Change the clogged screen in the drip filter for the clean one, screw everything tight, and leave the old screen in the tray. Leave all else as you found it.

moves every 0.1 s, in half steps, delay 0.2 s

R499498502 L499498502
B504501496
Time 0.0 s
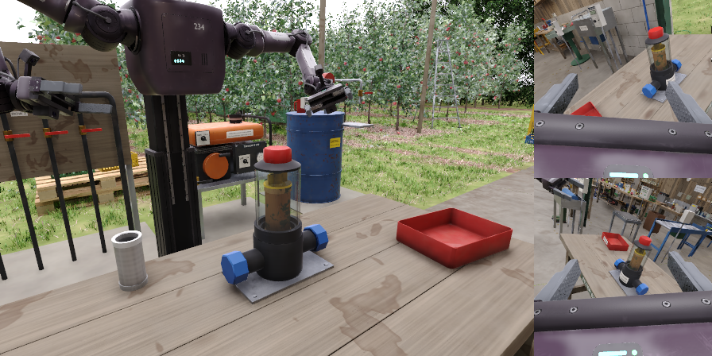C516 R407505422600507497500462408110e331426445 L542512473488514402409539517110e533456601

B514503486
B527506473
B538508462
B544508457
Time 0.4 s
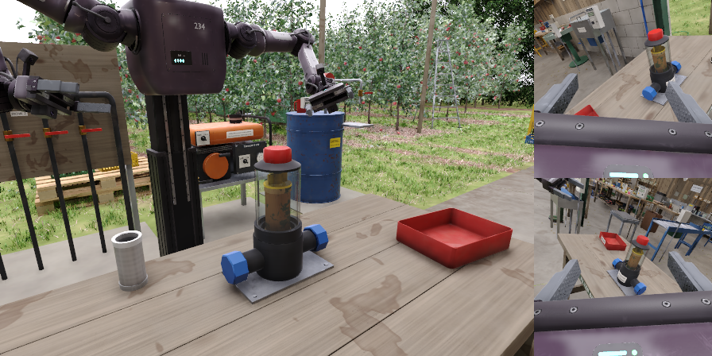C516 R406504421600507494497462408110e331426445 L543511468485513402410539519110e536456597

R507502495 B544508456
B540508460
B531506469
B518503481
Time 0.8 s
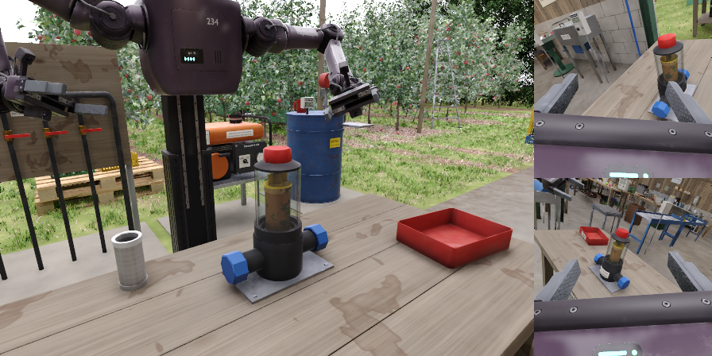C516 R408505411598508483487462408110e335426445 L549513441474514404412538529110e557456569

hold
hold
hold
hold
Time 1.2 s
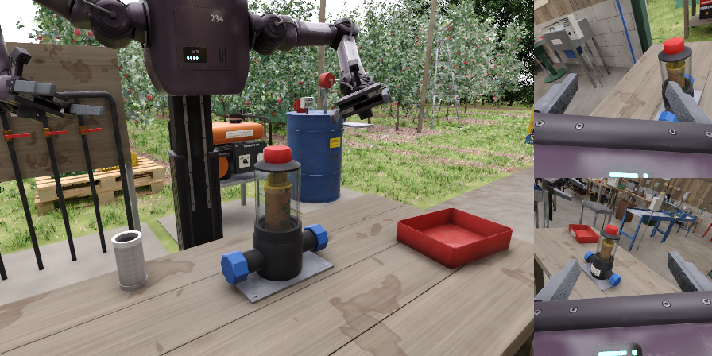C516 R406505406597507477481462409110e337426445 L550512428468514406415538535110e567455555

hold
hold
hold
L498498506
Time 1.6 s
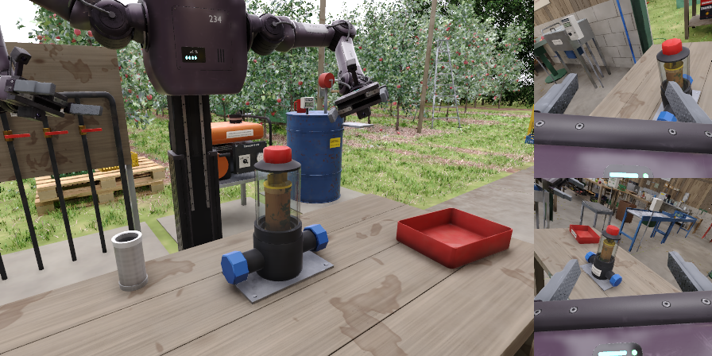C516 R406505406597507477481462409110e336426445 L549512428468514406415539535110e566456555

hold
hold
R523506491500500500464
R549512478
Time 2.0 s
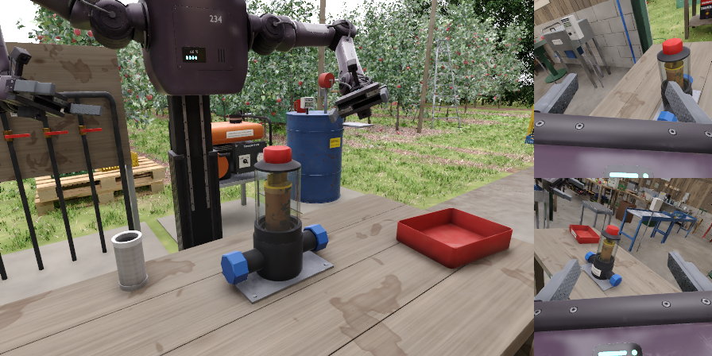C516 R406505407597507477481462409110e337426445 L549512428468514406415539535110e567456555

R567516470503502503500
R574520467506504508500
R570520469513510516500
R563520471518516522500
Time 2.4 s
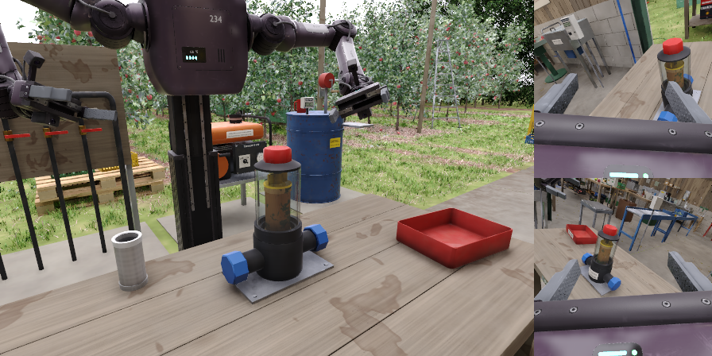C516 R418508401597509476481463409106e336429443 L550512428468514406415539535110e567456555

R560520474521518525500
R560518477522518526500
R559518479522516526500
R559516479522516526500
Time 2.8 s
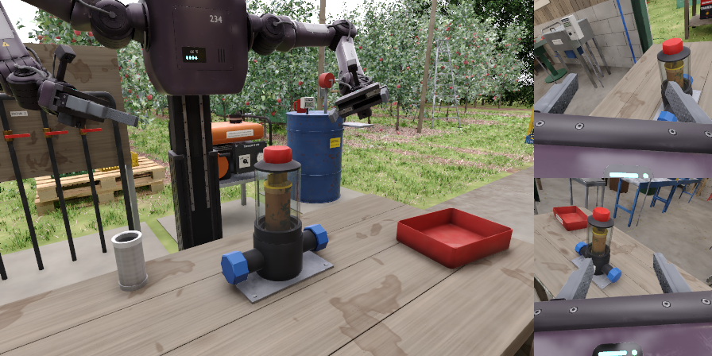C516 R433513394591528468476473407074e336429441 L549512428468514406415539535110e567456555

R558514480522516526500
R557512485522516523500
R546508489517514520500
R536502494513512519500
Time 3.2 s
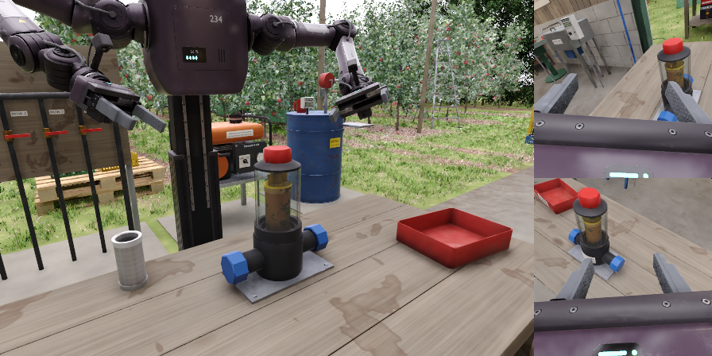C516 R447516390579550465469483406074e335434439 L550512428468514406415539535110e567456555

R531502494513510516500
R528502495511510515500
R531500497513510516500e550668453
R534498500513510516500e582636438
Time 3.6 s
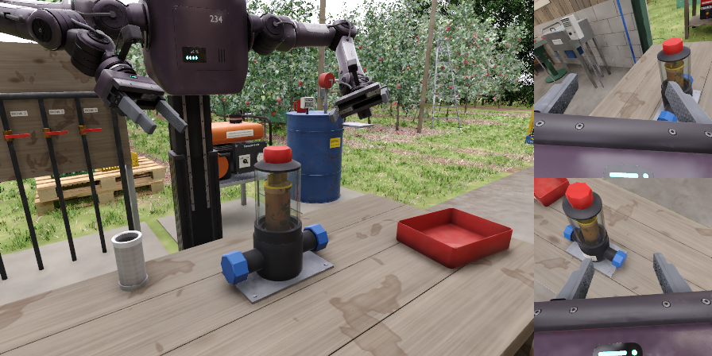C516 R456517387569563464462489408074e335456432 L550512428468514406415539535110e566456555

R539498503513508516500
R536496507513508516500
R531494510513508516500
R528492510511508515500e584490440
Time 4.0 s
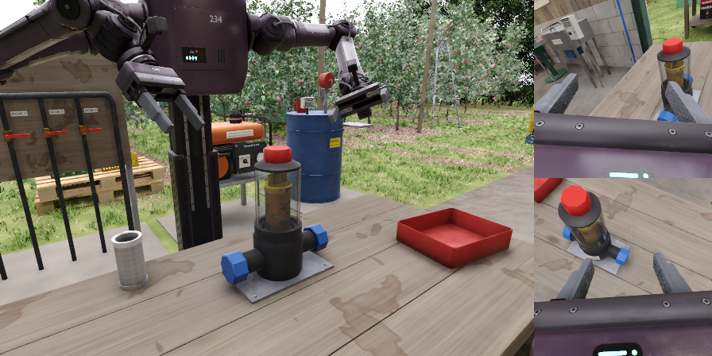C516 R464516387559573466456494411074e350485420 L550512428468514406415538535110e566456555

R528490510511508515500e562442437
R526488509511508515500e551412441
R526486509513510513500e551406451
R526486509513510513500e555412462
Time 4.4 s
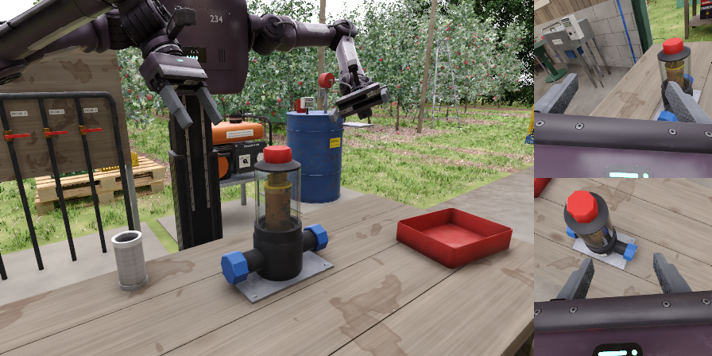C516 R471515389548582470451497413074e368483406 L550512428468514406415539535110e566456555

R536486509514510517500e575408466
R549486510519514521500e597396474 Le501504498
R556490507521516525500e611400485
R558496502521516525500e615420499
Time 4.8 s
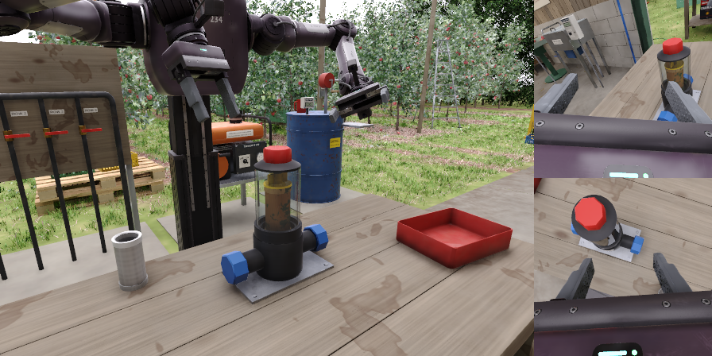C516 R478513390538589475445499416074e381463397 L550512428468514406415539535110e566456555

R558502499521516525500e622436513
R557504497522516523500e623448524
R555506496521516522500e621456535
R554508495519516521500e623464549
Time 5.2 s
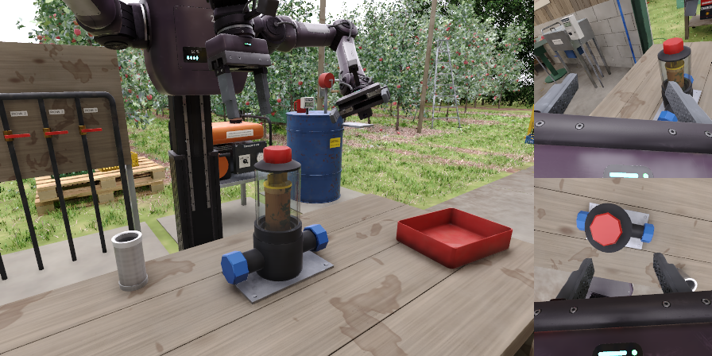C516 R493512391514598489434501425074e407444397 L550512428468514406415538535110e566456555

R538504495513510513500e592480542
R514498499503504505500
hold
hold
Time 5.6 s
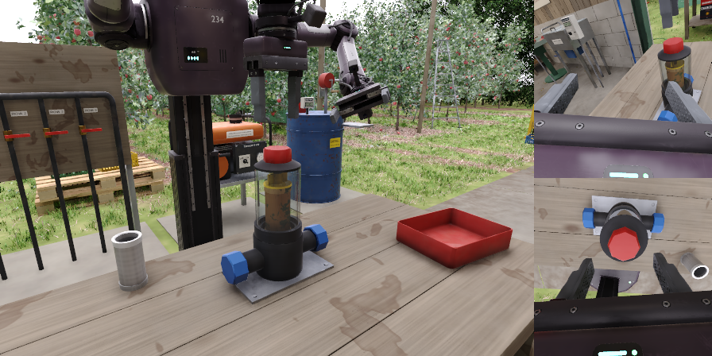C516 R504514390500600500427500432074e431436405 L550513428468514406414538535110e566456555

hold
R499500502
R500502503500504500492
R499514502500516500500e506504502
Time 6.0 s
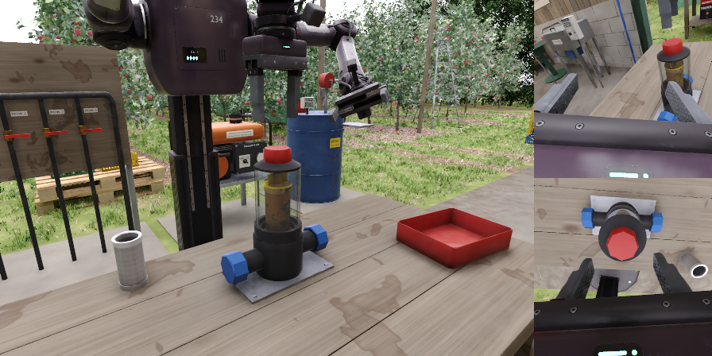C516 R503513390500600500427500432074e431436406 L549512428468514406415539535110e566456555

R496526502501528498500e504502501
R494532501501532498500e507504501
R496532499500534500500e509506502
R497530500500534500500e510508503
